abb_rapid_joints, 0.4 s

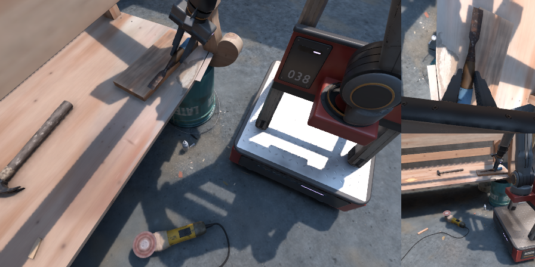R joints 92 11 127 19 19 -107, 192 -541 479, 9 -40 -91, -5 -92 39, 28. Torso joints 132. Camera 687 -200 991, -43 -23 -87, -45 89 -1
MoveAbsJ [92.1,11.4,127.0,18.9,19.3,-106.8], vmax, fine, tool0;
g_MoveTo 28.1;
Set_torso [131.7];

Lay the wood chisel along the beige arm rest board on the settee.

MoveAbsJ [92.5,14.2,124.1,19.6,18.9,-108.4], vmax, fine, tool0;
g_MoveTo 0.0;
